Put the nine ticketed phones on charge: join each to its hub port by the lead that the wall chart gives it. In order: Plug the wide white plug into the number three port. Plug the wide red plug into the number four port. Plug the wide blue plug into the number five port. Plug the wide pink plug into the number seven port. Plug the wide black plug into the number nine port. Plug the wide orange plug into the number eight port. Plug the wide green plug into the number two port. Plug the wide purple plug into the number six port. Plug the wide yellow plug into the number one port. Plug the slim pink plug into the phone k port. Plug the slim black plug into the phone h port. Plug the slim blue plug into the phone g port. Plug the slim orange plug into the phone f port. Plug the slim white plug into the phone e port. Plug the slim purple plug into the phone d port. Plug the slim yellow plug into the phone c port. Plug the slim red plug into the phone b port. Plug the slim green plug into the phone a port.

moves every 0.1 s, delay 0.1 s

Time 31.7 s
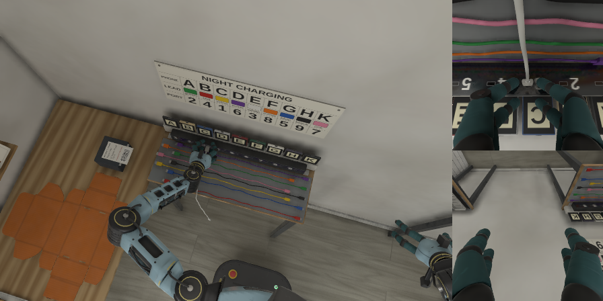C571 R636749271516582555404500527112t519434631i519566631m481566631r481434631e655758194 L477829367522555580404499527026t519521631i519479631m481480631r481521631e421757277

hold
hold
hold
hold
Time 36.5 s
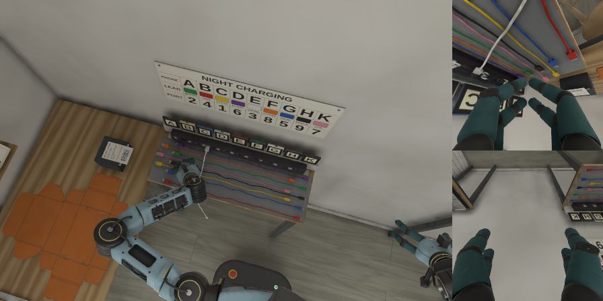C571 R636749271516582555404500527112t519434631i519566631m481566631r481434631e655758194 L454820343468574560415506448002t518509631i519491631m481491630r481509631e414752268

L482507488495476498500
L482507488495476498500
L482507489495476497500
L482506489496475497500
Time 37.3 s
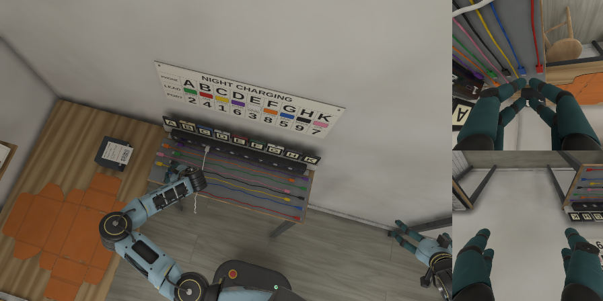C571 R636749271516582555404500527112t519434631i519566631m481566631r481434631e655758194 L443825336449581529454503411003t518509631i519491631m481490631r481510631e417752273

L487505492496483498500
L490503494498488499500
L494502496499493499500
hold
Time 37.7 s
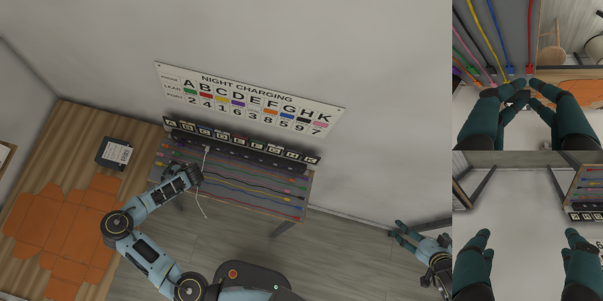C571 R636749271516582555404500527112t519434631i519566631m481566631r481434631e655758194 L439827334447583517470500405003t518509631i519491631m481490631r481510631e418752274

hold
hold
hold
hold
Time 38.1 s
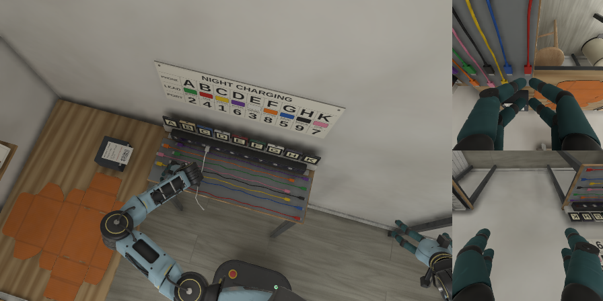C571 R636749271516582555404500527112t519434631i519566631m481566631r481434631e655758194 L438827333447584515472500404003t518509631i519491631m481490631r481510631e418752274

hold
hold
hold
hold
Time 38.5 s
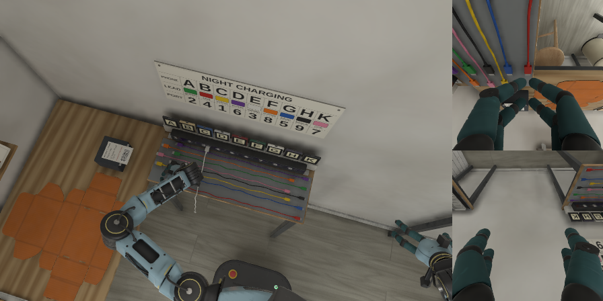C571 R636749271516582555404500527112t519434631i519566631m481566631r481434631e655758194 L438827333447584515472500404003t518509631i519491631m481490631r481510631e418752274

hold
hold
hold
L500504499
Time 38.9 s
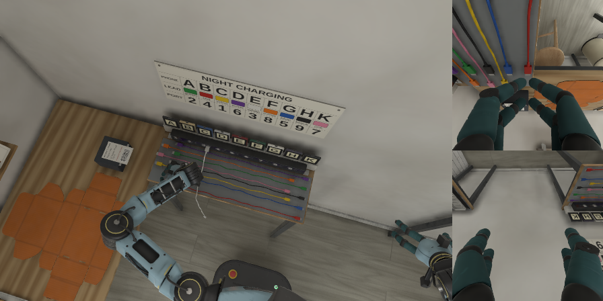C571 R636749271516582555404500527112t519434631i519566631m481566631r481434631e655758194 L438827333447584515472500404003t518509631i519491631m481490631r481510631e418752274

L500509498
L500517498
L500522498500501500500e505502507
L499523499
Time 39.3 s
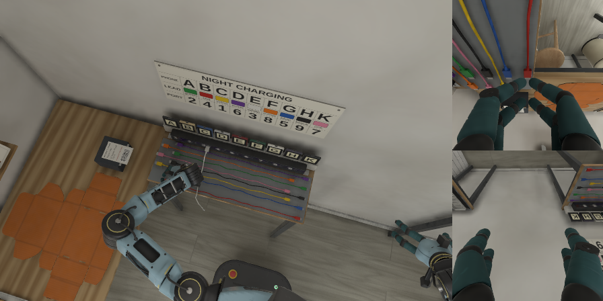C571 R636749271516582555404500527112t519434631i519566631m481566631r481434631e655758194 L438831333447583515472500404003t518509631i519491631m481490631r481510631e418753274

L498519500
L493512501
L487507504
L479503507501500501500
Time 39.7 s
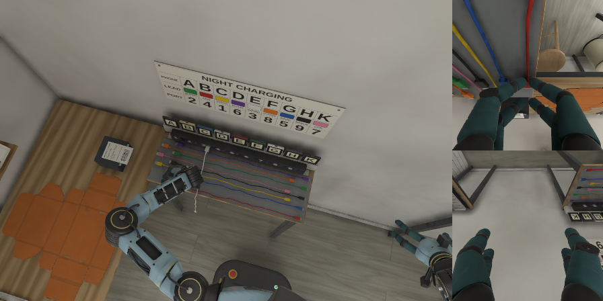C571 R636749271516582555404500527112t519434631i519566631m481566631r481434631e655758194 L437836333447583515471500404003t518509631i519491631m481490631r481510631e420754276

L472501510
L467500511501499502500
L464500512501499502500
L463499512
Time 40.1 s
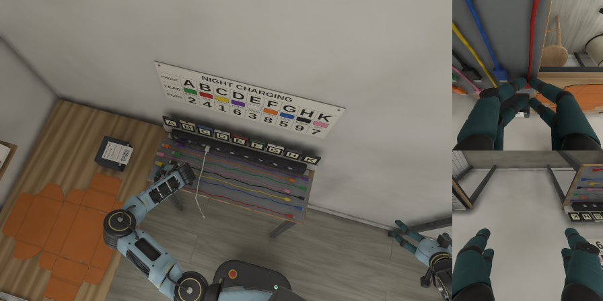C571 R636749271515582555404500527112t519434631i519566631m481566631r481434631e655758194 L428837337446583516472500404003t518509631i519491631m481490631r481510631e418754274

L463499511
L465499509
L469500508
L477500506
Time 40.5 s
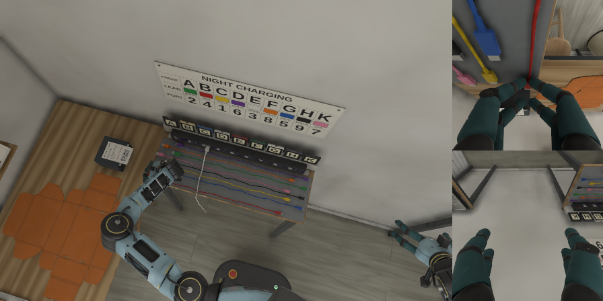C571 R636749271516582555404500527112t519434631i519566631m481566631r481434631e655758194 L417837340445582516472500404003t518509631i519491631m481490631r481510631e417754272

L484500504
hold
L496499500t500506500i500494500m500494500r500506500
L498499499t500512500i500488500m500488500r500512500
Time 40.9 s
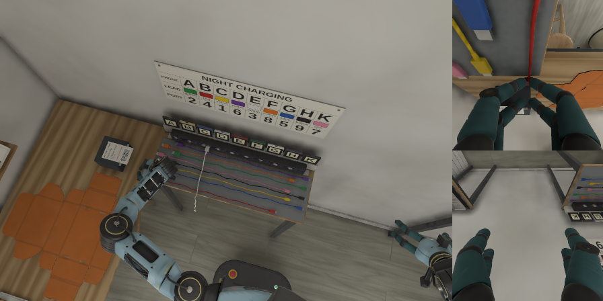C571 R636749271516582555404500527112t519434631i519566631m481566631r481434631e655758194 L412837342445582516472500404003t518509631i519491631m481490631r481510631e417754272

hold
hold
hold
hold
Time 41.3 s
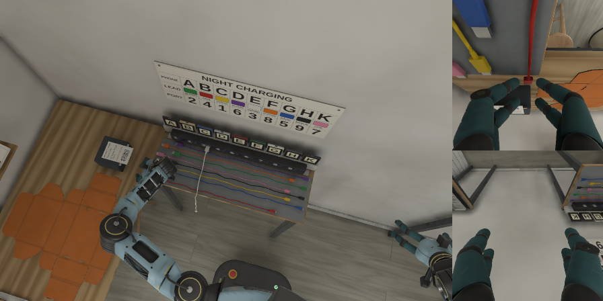C571 R636749271516582555404500527112t519434631i519566631m481566631r481434631e655758194 L412837342445582516472500404025t518521631i519479631m481479631r481521631e416754272

hold
hold
hold
hold
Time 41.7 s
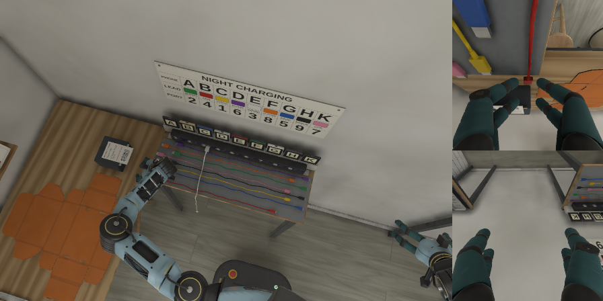C571 R636749271516582555404500527112t519434631i519566631m481566631r481434631e655758194 L412837342445582516472500404027t518521631i519479631m481478631r481521631e416754272

hold
hold
hold
hold
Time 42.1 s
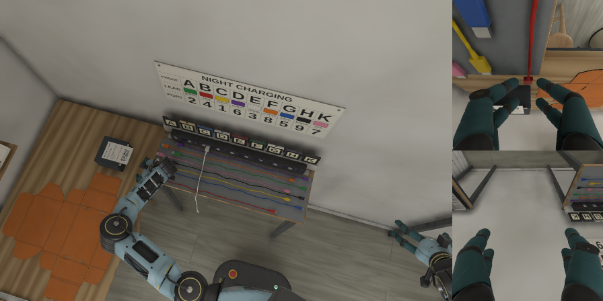C571 R636749271516582555404500527112t519434631i519566631m481566631r481434631e655758194 L412837342445582516472500404027t518521631i519479631m481478631r481521631e416754272

hold
hold
hold
hold
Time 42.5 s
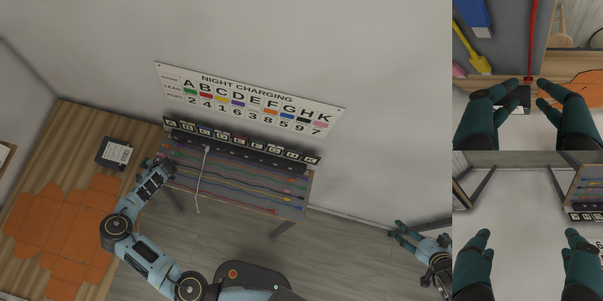C571 R636749271516582555404500527112t519434631i519566631m481566631r481434631e655758194 L412837342445582516472500404027t518521631i519479631m481478631r481521631e416754272

hold
L499500499501500503500
L499502499502500505500
L498504499503500508500
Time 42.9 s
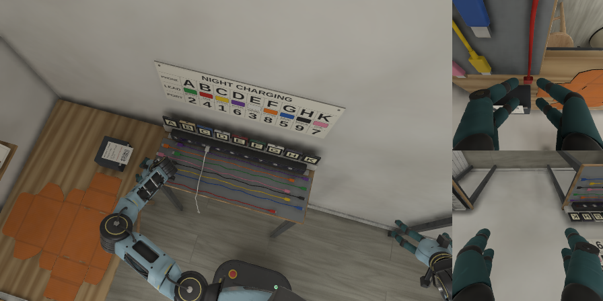C571 R636749271516582555404500527112t519434631i519566631m481566631r481434631e655758194 L411837342444581516472500404027t518521631i519479631m481478631r481521631e416754272

L497505500503501511500
L497506500503501512500
L497505500503501511500e509502512
L497504499503501509500
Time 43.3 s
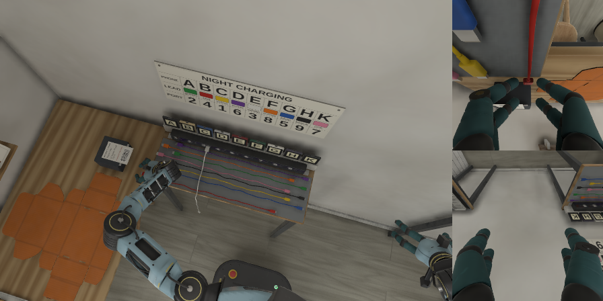C571 R636749271516582555404500527112t519434631i519566631m481566631r481434631e655758194 L410839342435574519472500404027t518521631i519479631m481478631r481521631e418756274

hold
hold
hold
hold
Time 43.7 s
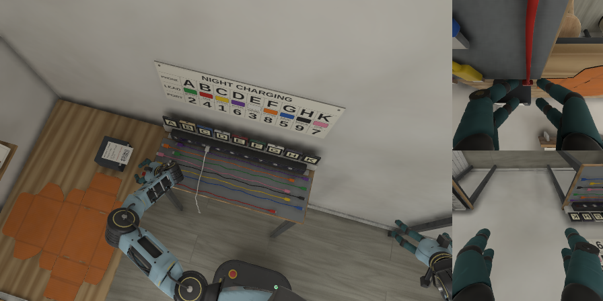C571 R636749271516582555404500527112t519434631i519566631m481566631r481434631e655758194 L410840342431569521471500404027t518521631i519479631m481478631r481521631e420756276

hold
Lt500495500i500505500m500505500r500496500
hold
Lt500495500m500505500r500496500
